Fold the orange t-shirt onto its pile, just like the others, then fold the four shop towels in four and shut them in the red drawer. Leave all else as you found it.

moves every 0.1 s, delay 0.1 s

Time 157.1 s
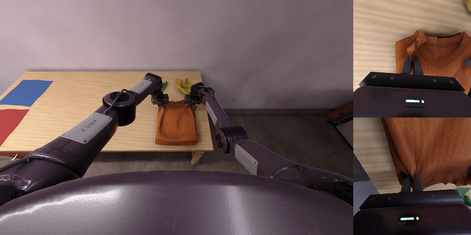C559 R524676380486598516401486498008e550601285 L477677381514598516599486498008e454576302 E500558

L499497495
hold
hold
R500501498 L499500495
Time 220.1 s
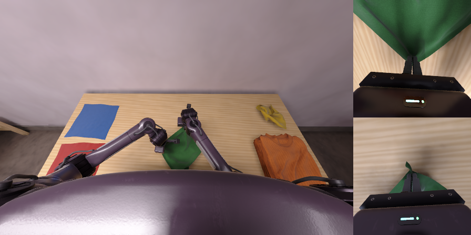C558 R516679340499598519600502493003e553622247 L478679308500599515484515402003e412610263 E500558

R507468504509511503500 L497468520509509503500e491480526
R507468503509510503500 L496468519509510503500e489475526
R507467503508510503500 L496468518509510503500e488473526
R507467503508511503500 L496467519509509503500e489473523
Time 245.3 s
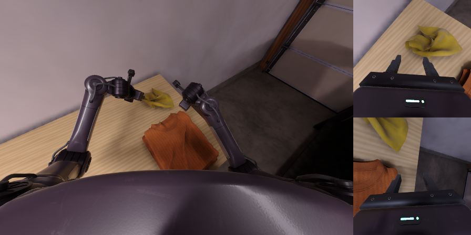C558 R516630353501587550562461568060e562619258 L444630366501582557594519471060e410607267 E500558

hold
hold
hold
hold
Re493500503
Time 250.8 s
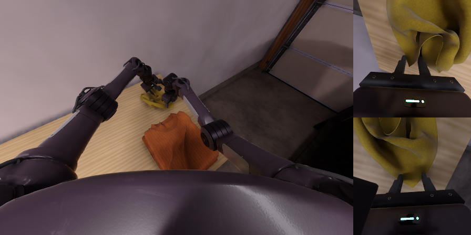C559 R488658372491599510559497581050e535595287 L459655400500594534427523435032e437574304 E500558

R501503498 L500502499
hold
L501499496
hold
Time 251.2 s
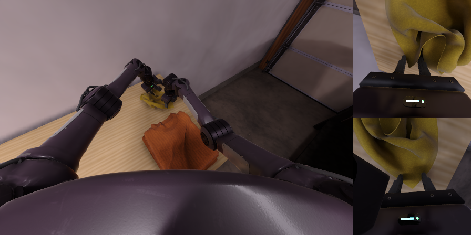C559 R488659372491599510559497581050e535595288 L459656401500594534427523435032e441573305 E500558

hold
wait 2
L500498496
L500497495
hold
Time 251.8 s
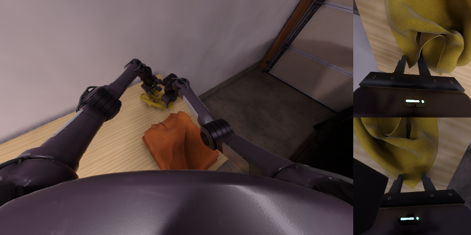C559 R488659372491599510559497581050e535595288 L459656401499594534427523435032e440573305 E500558

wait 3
R502502498500500500490 L500498497500500500495
R502502498500500500490
R502502498501500500490
hold
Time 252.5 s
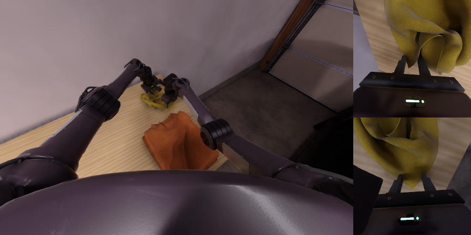C559 R488659373491599510559497581050e535595288 L458656401500594534427523435032e440573304 E500558

hold
hold
R502502498500500500494 L501499497500500500495
R501502498
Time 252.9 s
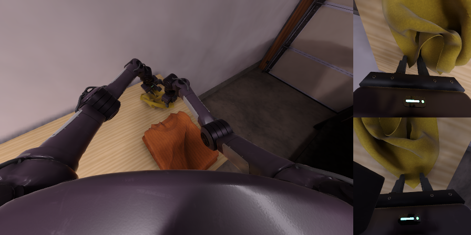C559 R488659373490599511559497581040e535595288 L458656401500594534427523435022e440573304 E500558

R501502499500500499490 L500498497500500500496
R501502499500500499490 L500498497
R500502499500500500490 L500498497500500500495
R500501499500500500490
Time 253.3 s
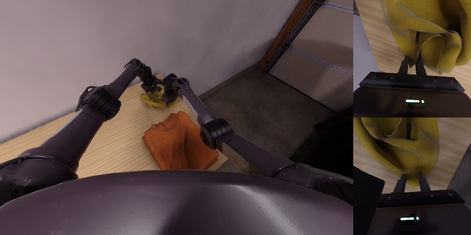C559 R488659373491599510559497581030e535594288 L458656401500594534427523435013e440573305 E500558

R500501499501500500490 L501498497501500500497
R500501499501500500490
R500502498500500500490 L499499496500500500495
R500502499 L500499497500500500495
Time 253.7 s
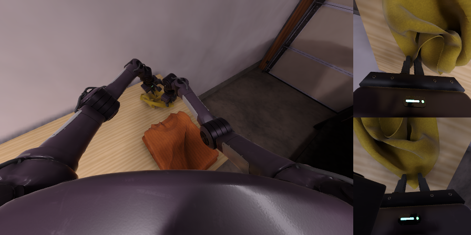C559 R487659373491599510559497581029e534594289 L458656401500594535427524436003e439574304 E500558

R501501499500500500490
R500501499500500500490 L501498497
R500502499500500500490
R500502498501500500490
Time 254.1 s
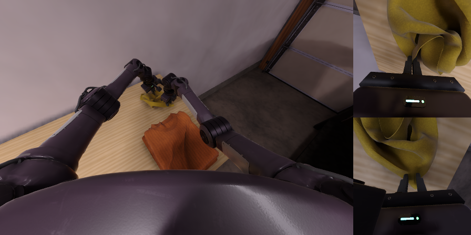C559 R487659373491599510559497581021e534593289 L458656401500594535427524435002e439574304 E500558

R500501498
R501501498500500500495
R501502498500500500495
hold
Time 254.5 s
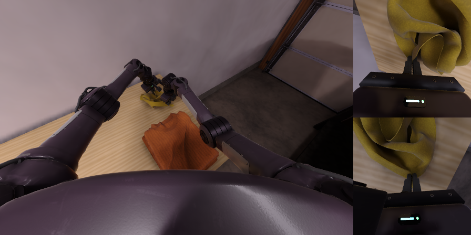C559 R487659374491599511559496581003e534593289 L458656401500594534427523435002e439574304 E500558

hold
R504491500504494499495 L498489494502500499500
R507479503509489497500 L496479490503500498500
R507473503511487496500 L494476487504499497500
R507472502511486496500 L495475488504499497500
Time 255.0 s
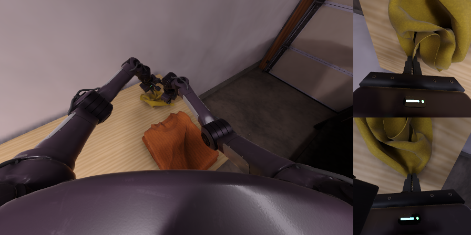C559 R488655374492598517552490585002e536596287 L457652399501593537428526436002e430576302 E500558

R508473503510487496500 L496476489504500497500
R508475504510487495500 L497477490504500498500
R507478503509487494500 L496480491504500498500
R507479501508486493500 L496481492505499498500
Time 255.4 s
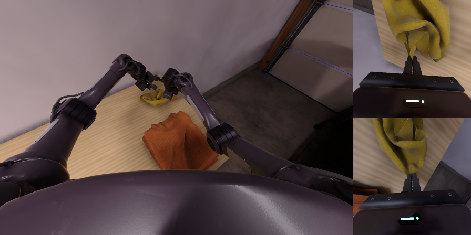C559 R491644376494595531533472590002e542600286 L455642395504590543429533437002e418578297 E500558

R507479501507486493500 L496481491505499498500
R507480501507486493500 L496480492504499498500
R507480501508486492500 L496481492504500498500
R507480501508487492500 L497481492505500499500
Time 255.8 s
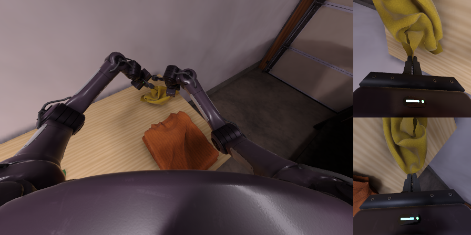C559 R493635377497591541509460591002e547600286 L453634392507587549431540439002e410579293 E500558

R507479502507487493500e511493508 L497480491505499499500
R507479502507486493500 L496480491504499498500
R507479501507486492500 L496481492504499498500
R505480500507487491500 L497481492505499499500
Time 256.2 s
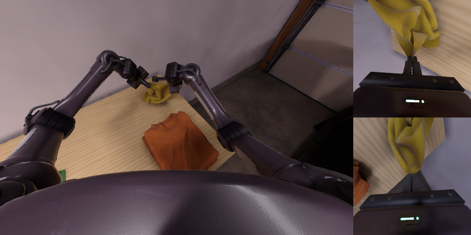C559 R496626379498586551486449585002e552599288 L451625388508583555433545441002e403579289 E500558

R505480501507488490500 L498481492505500499500
R505481500506488490500 L498481491505500499500
R506482500506488490500 L498481491505499499500
R505481500506488489500 L499481491505499499500
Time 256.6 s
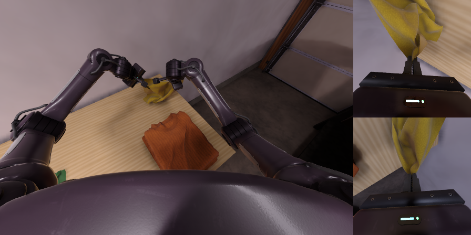C559 R498618379499581559462445575002e556597290 L450617385509579561434551444002e398579284 E500558

R505481500506488489500 L499481492505499499500
R505481500506488489500 L498482491505500499500
R505481500507488490500 L498481491506500499500
R505483500506489490500 L498482492505499499500
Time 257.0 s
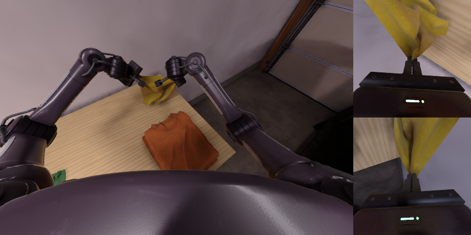C559 R500610380501575566440447560002e559594293 L449610382510574567436556448002e393578281 E500558

R505489500504493493500 L498489495503499500500
R504496500 L499496498
hold
hold
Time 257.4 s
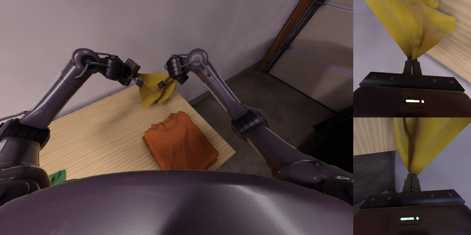C558 R500605380500571571429450550002e563591294 L448605380511570571437560451002e391577278 E500558

hold
R503499498
hold
hold
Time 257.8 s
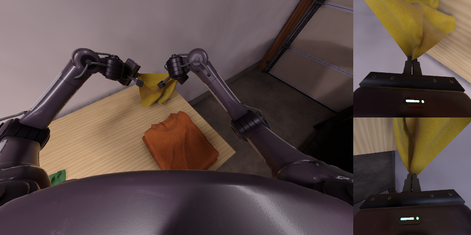C559 R500605380500571571429450550002e563591294 L449605380511570571437560451002e391577278 E500558

R503498499 L498498499
R503494499e500492501 L498493499e502495502
R503487499e500485501 L498486499e502488502
R503480499e500480501 L499481499e502482502
